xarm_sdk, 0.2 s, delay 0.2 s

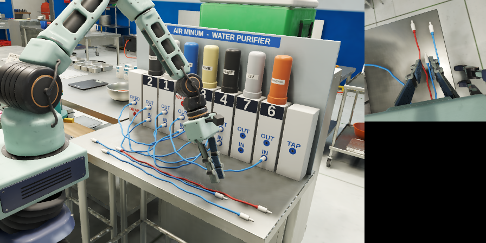R 424 -285 77, 2 -42 -91, -100 -3 0, 23. Base. Camera -316 -682 563, 76 55 -36, 60 -80 5
arm.set_servo_cartesian([423.7, -285.1, 77.2, -179.7, -24.9, -88.5])
arm.set_gripper_position(141)
base.move(0.0, 0.0, 0.0)

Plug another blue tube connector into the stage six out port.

arm.set_servo_cartesian([421.5, -284.7, 63.4, -180.1, -24.8, -88.9])
base.move(0.2, 0.0, 0.0)
